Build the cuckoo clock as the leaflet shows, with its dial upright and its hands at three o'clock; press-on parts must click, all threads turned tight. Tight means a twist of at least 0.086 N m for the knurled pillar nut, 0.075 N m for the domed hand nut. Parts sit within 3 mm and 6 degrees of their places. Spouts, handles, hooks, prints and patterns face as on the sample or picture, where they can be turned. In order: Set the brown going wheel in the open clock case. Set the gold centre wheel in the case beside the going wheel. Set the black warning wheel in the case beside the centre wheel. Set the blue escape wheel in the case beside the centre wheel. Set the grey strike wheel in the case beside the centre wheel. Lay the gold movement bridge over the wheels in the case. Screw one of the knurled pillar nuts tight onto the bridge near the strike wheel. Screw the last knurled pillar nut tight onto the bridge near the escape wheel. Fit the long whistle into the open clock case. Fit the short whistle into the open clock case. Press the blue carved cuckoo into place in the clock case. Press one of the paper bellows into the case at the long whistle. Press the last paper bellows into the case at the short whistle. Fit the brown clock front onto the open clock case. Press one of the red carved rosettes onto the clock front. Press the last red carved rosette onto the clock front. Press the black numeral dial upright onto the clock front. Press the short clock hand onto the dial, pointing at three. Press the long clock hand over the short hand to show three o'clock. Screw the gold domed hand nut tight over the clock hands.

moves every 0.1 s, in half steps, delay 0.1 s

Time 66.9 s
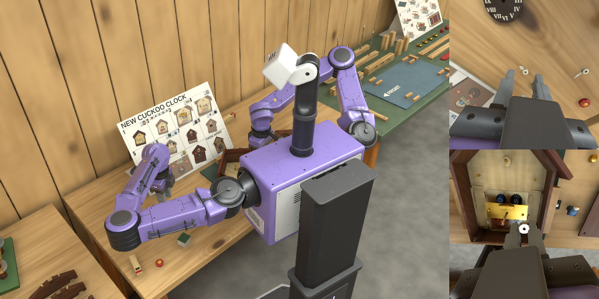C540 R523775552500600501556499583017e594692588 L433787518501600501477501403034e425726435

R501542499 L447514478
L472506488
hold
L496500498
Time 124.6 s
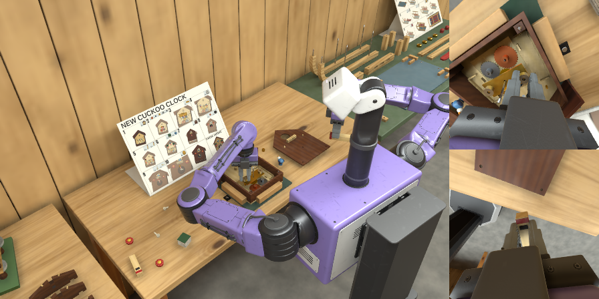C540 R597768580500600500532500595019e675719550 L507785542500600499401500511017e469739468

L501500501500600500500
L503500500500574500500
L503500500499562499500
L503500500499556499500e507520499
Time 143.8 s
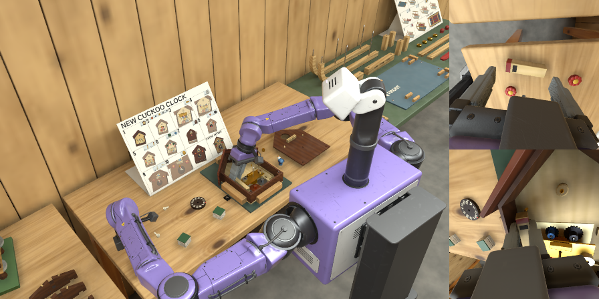C540 R497788545468593482568536564019e597719561 L418787455499600500454500589094e465729386

hold
hold
R500496500
R501490501
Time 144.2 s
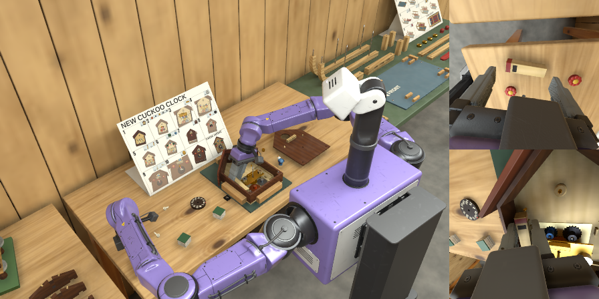C540 R497788545468593482568536564027e597719561 L418787455499600500454500589094e465729386

R501482501
R504478502
R500478506503500494473
R495482513508500485500
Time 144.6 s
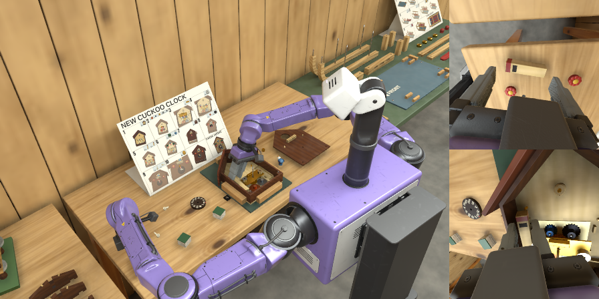C540 R498786545468593482568535564026e597718561 L418787455499600500454500589094e465729386

R489488521515502472500
R486492526521502461500
R483494532524502456500
R480498535524502456500
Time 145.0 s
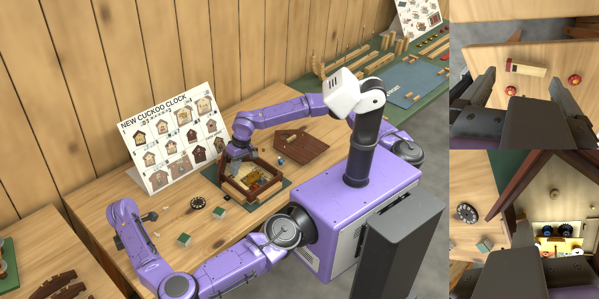C540 R496784549481598489572521566000e591714557 L418787455499600500454500589094e465729386

R478504532520502465500
R474514527
R478518520
R485516514504500496500
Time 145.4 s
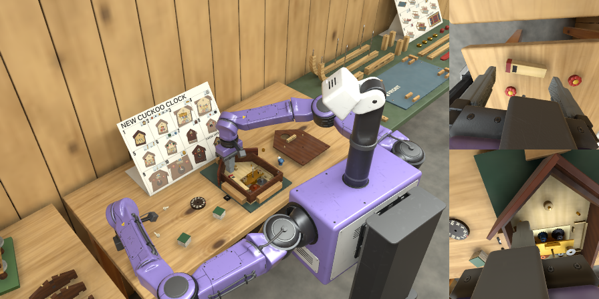C540 R493785553499600498575502566000e577714546 L418787455499600500454500589094e465729386

hold
R499504501
R499500499500500500500
hold
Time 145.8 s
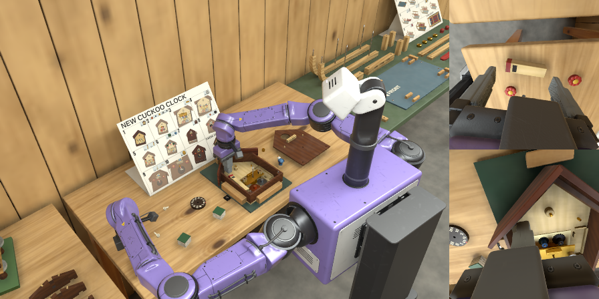C540 R492786555500600500575500566000e573716543 L418787455499600500454500589094e465729386

R500500500
hold
R504496499
R507486493
R512476489
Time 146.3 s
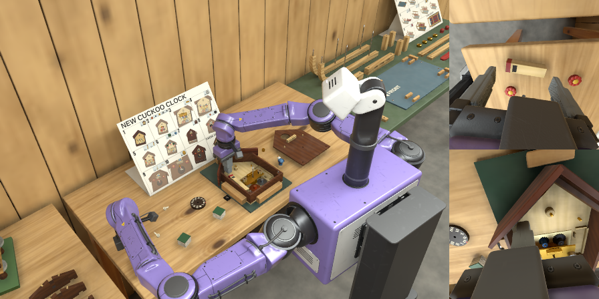C540 R492786554500600500575500566000e573716543 L418787455500600500454500589094e465729386

R516470485
R520472484497500506523
R522480480492500515500
R523488475489500527500
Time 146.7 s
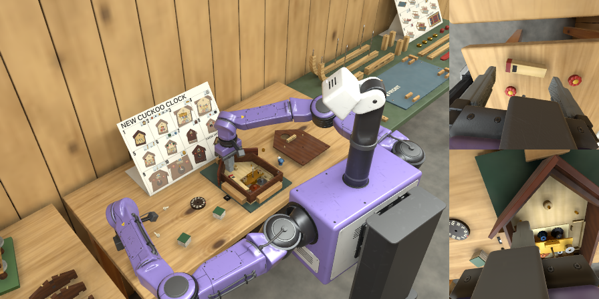C540 R493783552500600500575500566000e576713545 L418787455500600500454500589094e465729386

R525492471486500535500
R525492468485500536500
R522492471483500535500
R515498475488500528500
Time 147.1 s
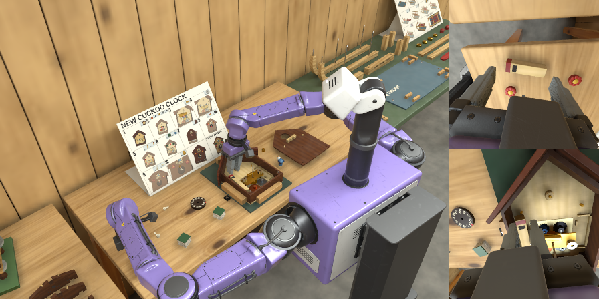C540 R497781549485599494574515566023e588711554 L418787455500600500454500589094e465729386

R506512483
R498524489
R493532493
R490534495
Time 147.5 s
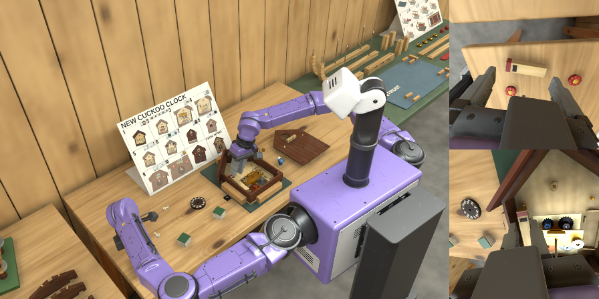C540 R499782546473596489571527565023e595713559 L418787455499600500454500589094e465729386

R492532497
R492528497
hold
hold
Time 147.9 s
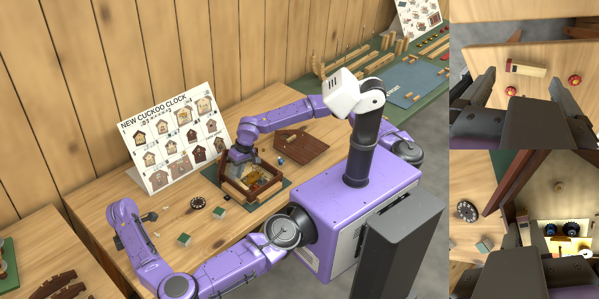C540 R497787545473596489571528564023e594716559 L418787455499600500454500589094e465729386

hold
R499504499500500500477
hold
R500502500
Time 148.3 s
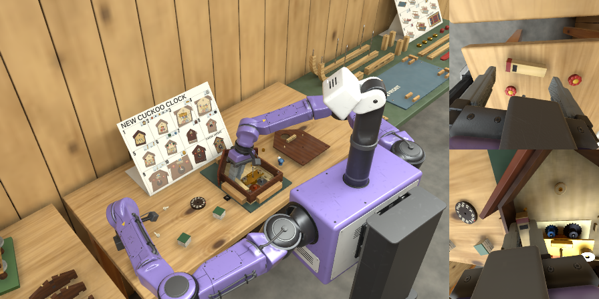C540 R497788545473596489571528564019e593716559 L418787455499600500454500589094e465729386

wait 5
R500492500
R500484500
R500478500
R500476500
R500482500
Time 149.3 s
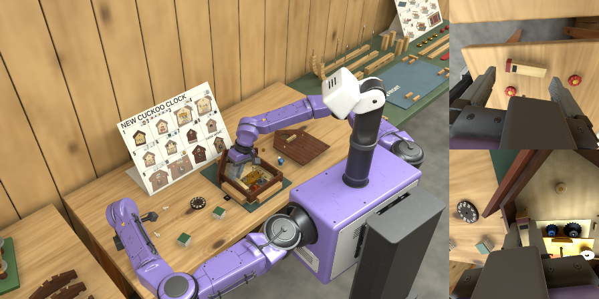C540 R497786545473596489571528564019e593715559 L418787455500600500454500589094e465729386

hold
hold
R500498500
hold
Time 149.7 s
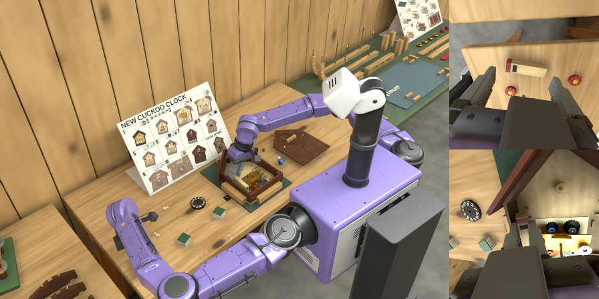C540 R497784545473596489571528564019e594714559 L418787455499600500454500589094e465729386

hold
R501502501496498504500
R501504501493498507500
R503508503490496510500
R503512503490496510500
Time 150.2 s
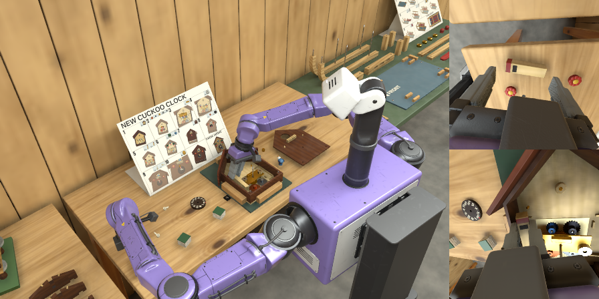C540 R497784545471595487570530564019e594715559 L418787455500600500454500589094e465729386

R503516503
R501520501
R501516499
hold
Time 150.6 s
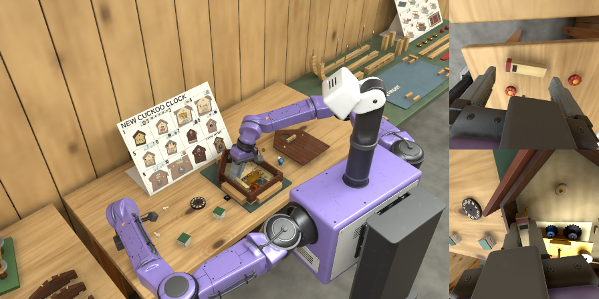C540 R497787545468593482568535564019e597718561 L418787455499600500454500589094e465729386

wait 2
R500500500
hold
R500500500500500500510
R500500500499500501508
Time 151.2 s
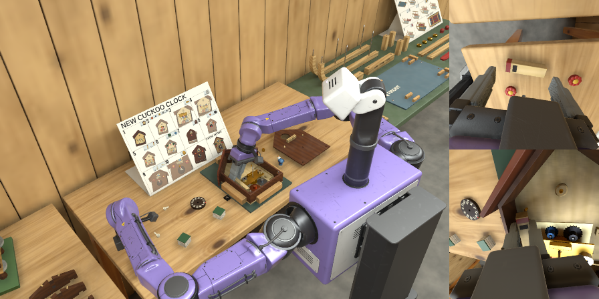C540 R497788545468593482568535564019e597719561 L418787455499600500454500589094e465729386

hold
hold
R500498500500500500500
R500492500
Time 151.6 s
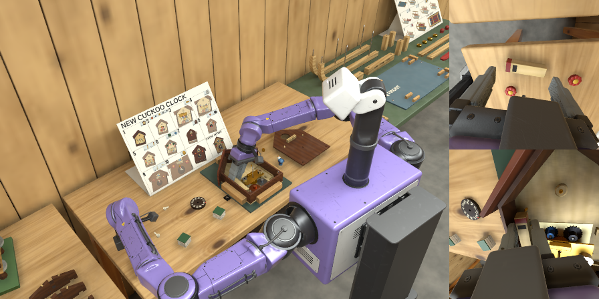C540 R497788545468593482568536564027e597719561 L418787455499600500454500589094e465729386

R501486501
R501480501
R503478503501500499473
R498480510506500489500
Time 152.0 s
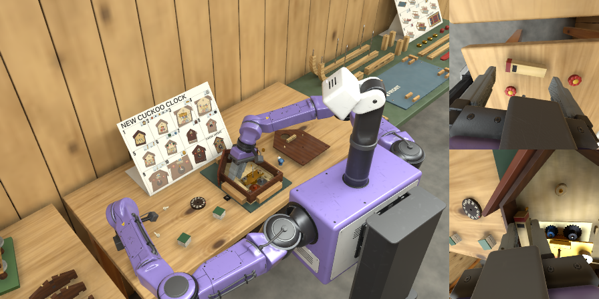C540 R497786545468593482568536564027e597718561 L418787455500600500454500589094e465729386

R494486517512502478500
R488490525518502467500
R483492529523502460500
R480496532524502456500
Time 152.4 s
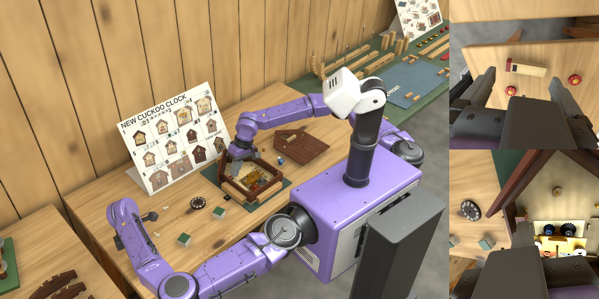C540 R497784547476596486571527565000e592715558 L418787455499600500454500589094e465729386

R479500533524502458500
R476510530517502471500
R477518525
R482518516504500493500
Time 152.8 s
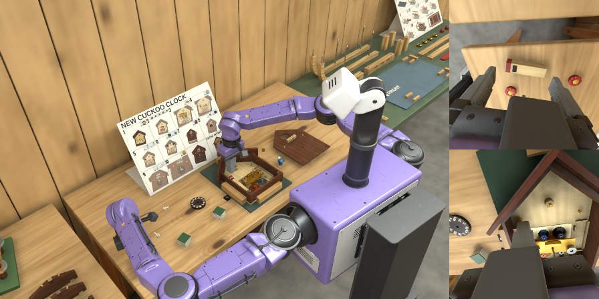C540 R494784552497600498575504566000e578713547 L418787455499600500454500589094e465729386

hold
hold
hold
hold
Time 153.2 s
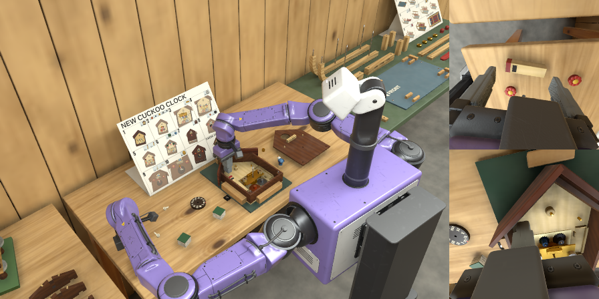C540 R491786554500600500575500566000e573716543 L418787455499600500454500589094e465729386

hold
R500502500
R501506499
R503512497
R504514496
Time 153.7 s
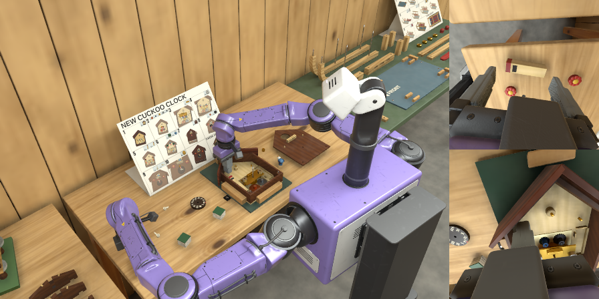C540 R491786554500600500575500566000e573716543 L418787455499600500454500589094e465729386

R504516496
R504514496
R504512493
R506508492
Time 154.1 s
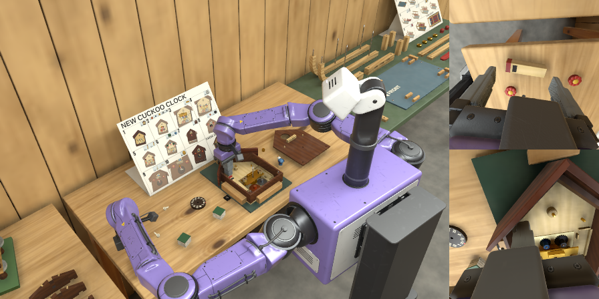C540 R492789554500600500575500566000e574717543 L418787455499600500454500589094e465729386

R509504489
R512502489
R512502489
R512502486
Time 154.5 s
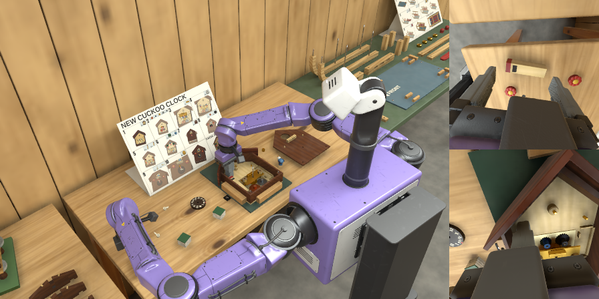C540 R493790552500600500575500566000e575717544 L418787455500600500454500589094e465729386

R510502488
R510500488
R510500488
R512500489
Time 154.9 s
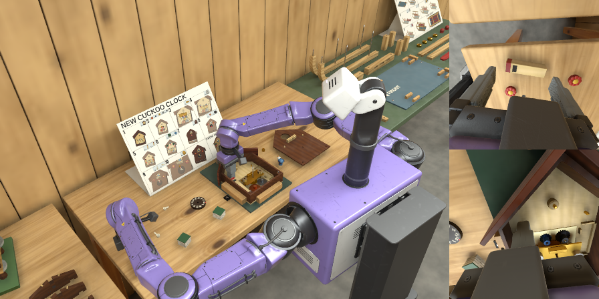C540 R495790550500600500575500566000e576716546 L418787455500600500454500589094e465729386

R510500490
hold
R501498499
R499498501
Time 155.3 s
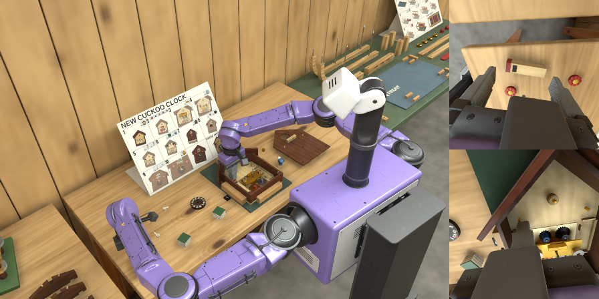C540 R496790549500600500575500566000e577715547 L418787455500600500454500589094e465729386

R497498503
hold
hold
hold
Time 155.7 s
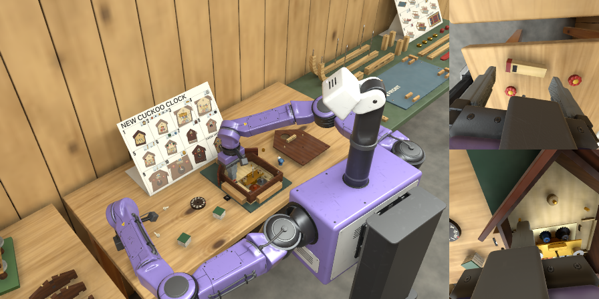C540 R496790549500600500575500566000e577715547 L418787455499600500454500589094e465729386

hold
R500494500 L499516501
R499484501 L497532503501498499500
R499464501 L497546503
R500444503500502500500 L499548501
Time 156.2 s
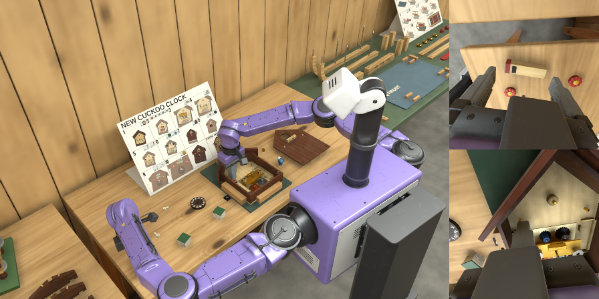C540 R496789549500600500575500566000e577715547 L418789455500600500454500589094e465729386

R506426503500510500500 L499536501
R513418505500522500540 L500522500500500500460
R525428512500552500540 L500508500500500500460
R540446520500580500524 L500504500500500500460
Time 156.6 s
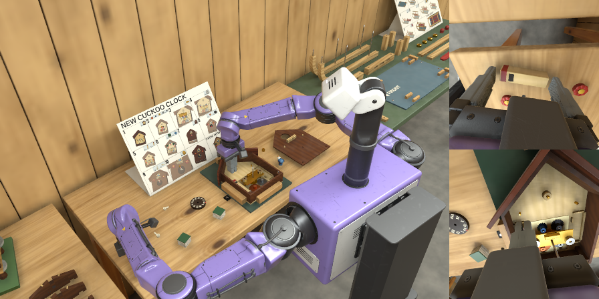C540 R496780550500600500577500563018e579710547 L417795456500600500453500588086e464729387

R554466529500608500500 L500502500500500500490
R563480532500626500500 L500502500500500500490
R565488535500634500500e562474535 L500502500500500500490
R568496535499638499500e563478532
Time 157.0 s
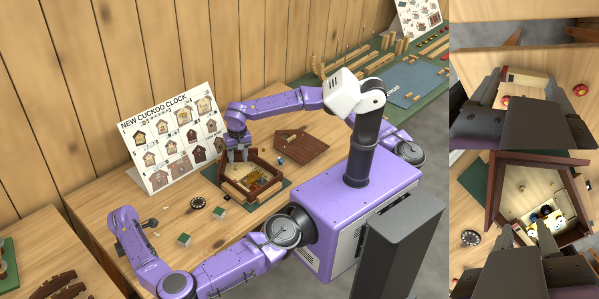C540 R503773553499600500598501521042e586704551 L417795456500600500453500588077e464729387

R568504535499640499500
R569510536499640499500
R568516535499640499500
R568520535500640500500
